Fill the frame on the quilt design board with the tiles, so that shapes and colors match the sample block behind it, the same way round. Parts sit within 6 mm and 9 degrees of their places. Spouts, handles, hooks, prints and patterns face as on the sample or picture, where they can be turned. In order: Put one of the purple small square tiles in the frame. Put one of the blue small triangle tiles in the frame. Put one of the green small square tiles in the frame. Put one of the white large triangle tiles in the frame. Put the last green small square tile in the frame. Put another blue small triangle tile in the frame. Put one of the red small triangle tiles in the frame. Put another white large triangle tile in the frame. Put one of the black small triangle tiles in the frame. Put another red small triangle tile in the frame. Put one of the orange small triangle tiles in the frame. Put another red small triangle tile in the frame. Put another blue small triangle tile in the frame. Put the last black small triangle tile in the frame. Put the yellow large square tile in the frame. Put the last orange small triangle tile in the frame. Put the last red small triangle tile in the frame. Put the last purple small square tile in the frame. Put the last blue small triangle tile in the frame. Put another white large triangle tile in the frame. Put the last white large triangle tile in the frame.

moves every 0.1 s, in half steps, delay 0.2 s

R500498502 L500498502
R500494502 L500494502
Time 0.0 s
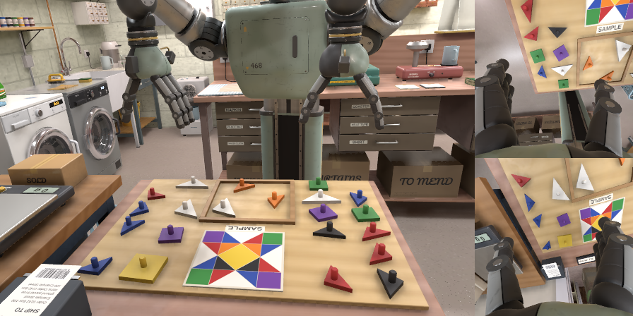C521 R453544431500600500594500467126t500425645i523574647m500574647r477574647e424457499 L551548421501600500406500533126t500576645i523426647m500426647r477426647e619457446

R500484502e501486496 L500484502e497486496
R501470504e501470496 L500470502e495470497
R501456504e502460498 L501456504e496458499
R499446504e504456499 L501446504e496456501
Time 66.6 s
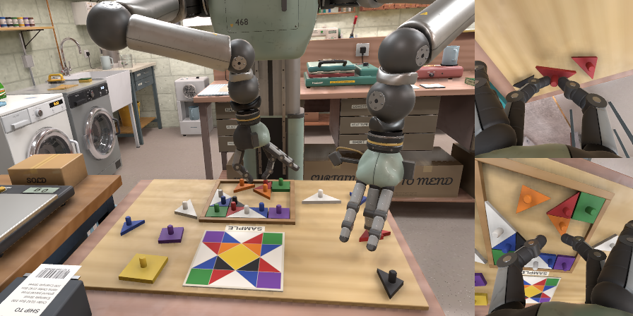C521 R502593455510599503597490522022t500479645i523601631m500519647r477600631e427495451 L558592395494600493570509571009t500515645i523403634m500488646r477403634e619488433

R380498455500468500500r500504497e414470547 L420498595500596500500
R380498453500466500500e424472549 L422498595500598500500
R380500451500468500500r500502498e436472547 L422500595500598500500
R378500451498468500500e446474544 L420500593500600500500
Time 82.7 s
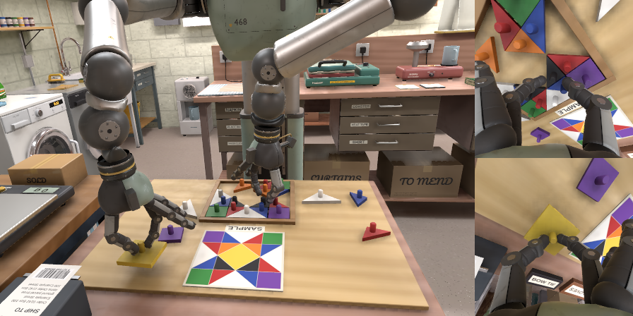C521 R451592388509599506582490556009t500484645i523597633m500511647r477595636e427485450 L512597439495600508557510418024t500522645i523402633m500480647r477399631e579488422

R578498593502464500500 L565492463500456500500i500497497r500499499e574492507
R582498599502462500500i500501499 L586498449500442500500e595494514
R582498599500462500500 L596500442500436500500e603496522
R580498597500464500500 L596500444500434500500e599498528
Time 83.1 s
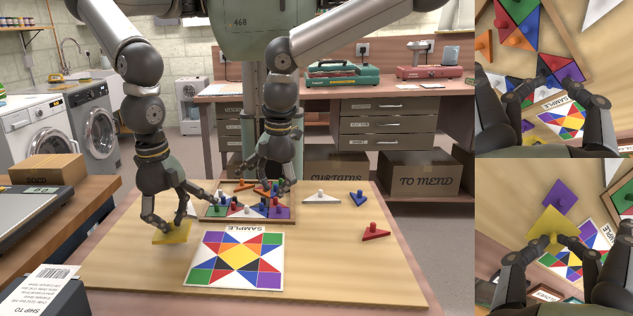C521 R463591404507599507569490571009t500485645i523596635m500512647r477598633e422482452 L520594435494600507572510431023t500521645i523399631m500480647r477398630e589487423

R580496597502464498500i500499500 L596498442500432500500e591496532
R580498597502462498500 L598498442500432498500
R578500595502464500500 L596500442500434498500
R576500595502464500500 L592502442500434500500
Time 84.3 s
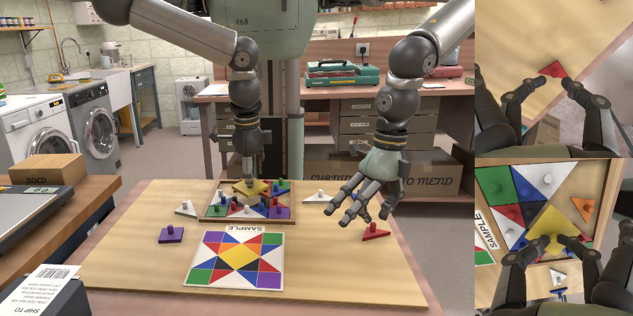C521 R502592451502599511513489599009t500485645i523595635m500512647r477599633e438484446 L568596406492600497592509537023t500521645i523397629m500481647r477398629e629487440

hold
L498498502
R498498502498500500500
hold
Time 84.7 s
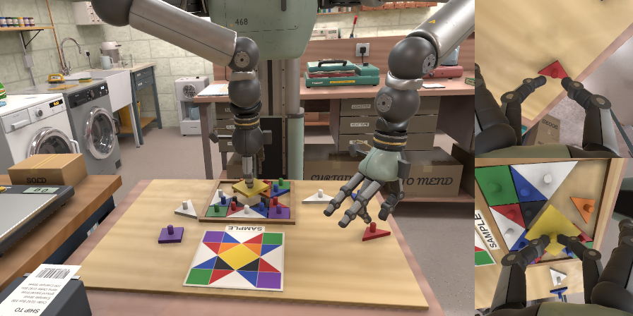C521 R503592451502599511513489598009t500485645i523595635m500512647r477599633e438484446 L568597406492600497592509537023t500521645i523397629m500481647r477398629e629487439

L496496502
hold
hold
hold
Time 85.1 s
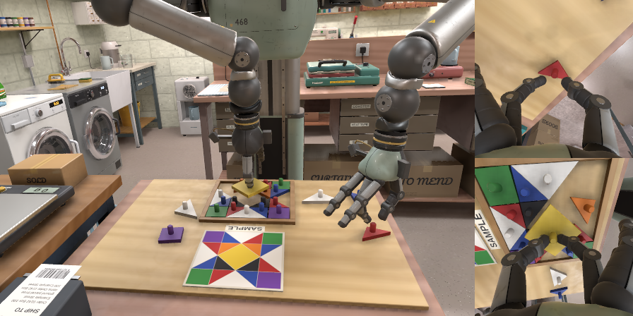C521 R502592451502599511513489599009t500485645i523595635m500512647r477599633e438484446 L568596406492600497592509537023t500521645i523397629m500481647r477398629e629487439

R498510500
R498522500e512508498 L498498504
R498528502e512512498
R498526502e506518500 Le496492496
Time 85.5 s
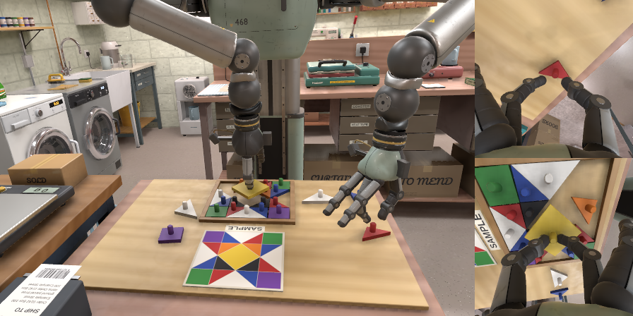C521 R502595451501599511513489599009t500485645i523595635m500512647r477599633e439485446 L568596406492600497592509537023t500521645i523397629m500481647r477398629e629487439

R498522502
R498516502
R498512502 L498498502
R500508500
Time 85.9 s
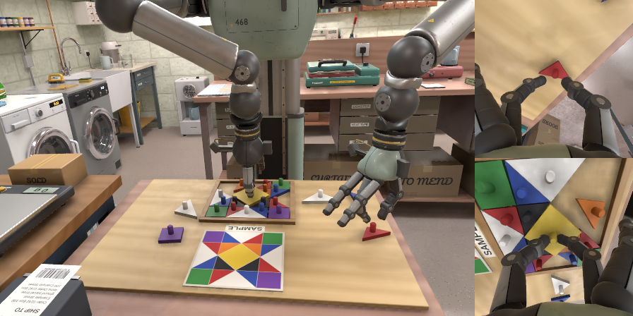C521 R502599451501599511513489599009t500485645i523595635m500512647r477599633e439488446 L568596406492600497592509537023t500521645i523397629m500481647r477398629e629486439

hold
hold
hold
R498500502500500502500t500501500m500498500
Rt500499500m500499500
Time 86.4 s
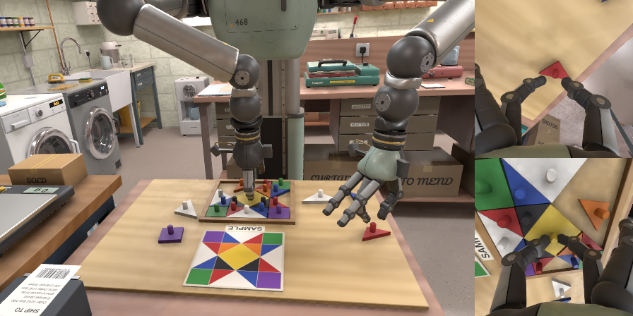C521 R502601451501599511513489599009t500485645i523595635m500512647r477599633e440489446 L568596406492600497592509537023t500521645i523397629m500481647r477398629e628486439

Rm500501500
hold
Rt500498500m500501499
Rt500497500m500502500
R498496502t500493500m500505500
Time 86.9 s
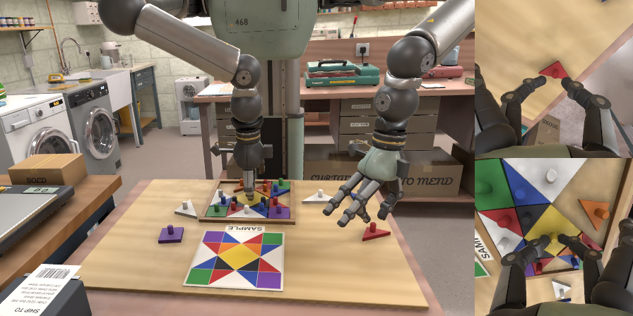C521 R502601451501599511513489599011t500485645i523595635m500514647r477599633e441489446 L568596406492600497592509537023t500521645i523397629m500481647r477398629e628486439

R498492502500500498500t500492500i500504497m500505500r500502498
R500486502t500495501i500506496r500503497
R500478502t500498500r500503497
R498470504i500504497r500503498
R496466510t500501500
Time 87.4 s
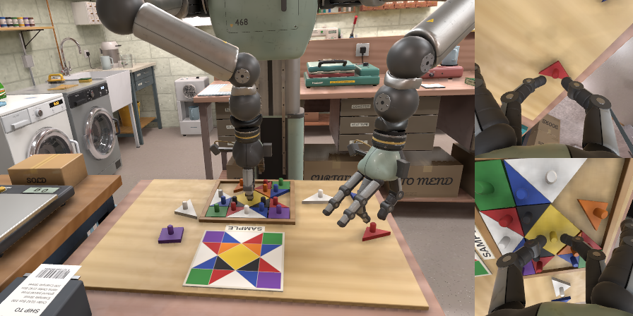C521 R502600450501599511513489599022t500479645i523598632m500518647r477600632e440488446 L568596406492600497592509537023t500521645i523397629m500481647r477398629e628486439

R491472530
R484484553
R477500573
R475508581
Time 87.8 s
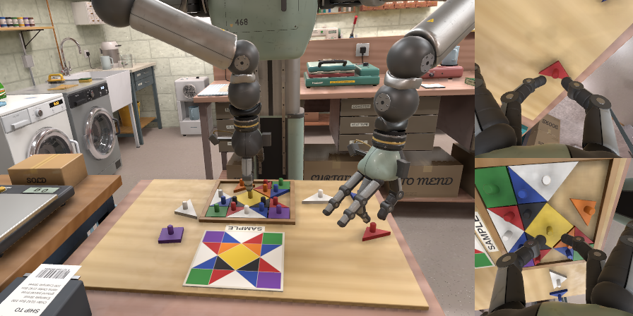C521 R501593455501599511513489599023t500479645i523602630m500519647r477602629e436485446 L568596406492600497592509537023t500521645i523397629m500481647r477398629e628486439

R482510563
R489508536
R495504518
hold
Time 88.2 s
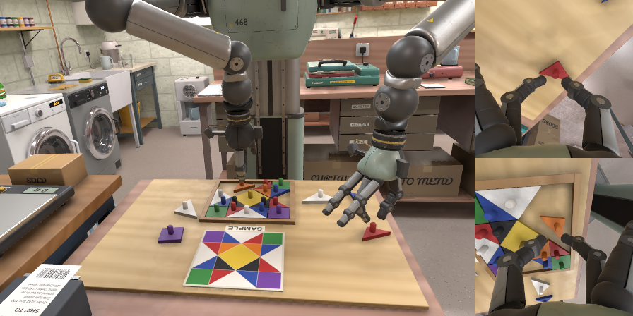C521 R497595468501599510513490599022t500479645i523602630m500519647r477602629e434488448 L567596406492600497592509537023t500521645i523397629m500481647r477398629e628486439

hold
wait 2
R498500500
hold
R498500500
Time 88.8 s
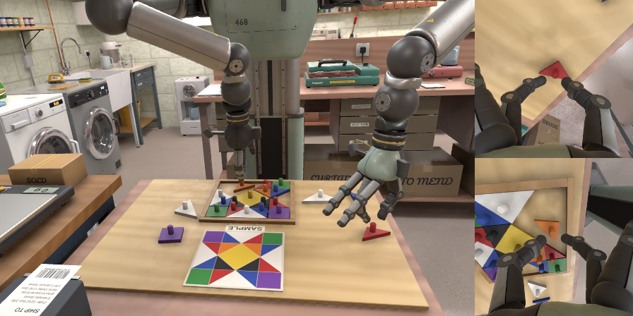C521 R497595470501599511513489599022t500479645i523602630m500519647r477602629e434489448 L568596406492600497592509537023t500521645i523397629m500481647r477398629e628486439

hold
hold
hold
R498508504e502502500
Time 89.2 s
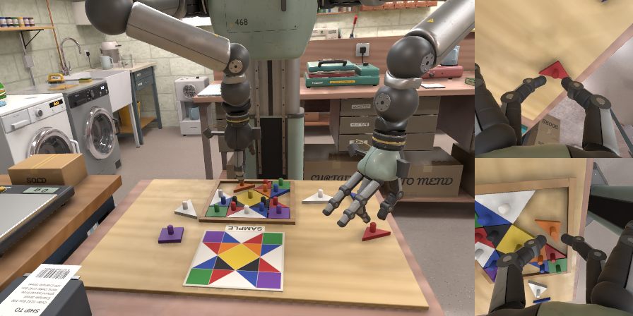C521 R497595469501599511513489599022t500479645i523602630m500519647r477602629e433489448 L568596406492600497592509537023t500521645i523397629m500481647r477398629e628486439

R498516504500502500500e506506500
R498520504
R498522502
R498516502
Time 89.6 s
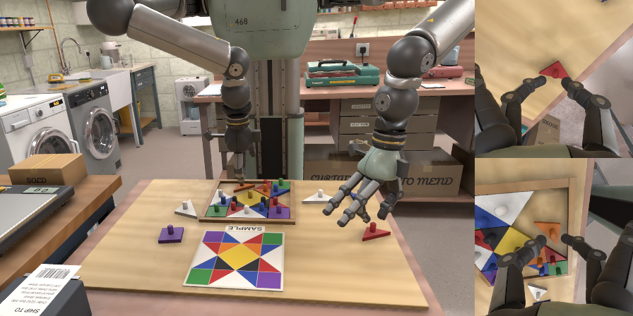C521 R497598469501599511514489598022t500479645i523602630m500519647r477602629e434490448 L568596406492600497592509537023t500521645i523397629m500481647r477398629e628486439

R498508502
hold
R500500502
hold
